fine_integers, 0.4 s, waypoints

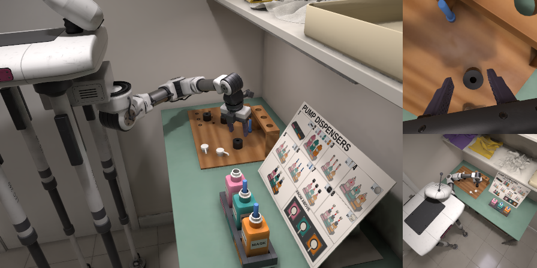R 691 -1 79, 16 14 -98, 68 -73 0, 57. Base. Camera 406 -1011 703, 11 85 -52, 98 -17 -6
69077,-101,7885,-28389,-11132,-3045,5691,0,0,0

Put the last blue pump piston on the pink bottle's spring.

68455,-918,6985,-29209,-11575,-16,5691,-26,-42,-1
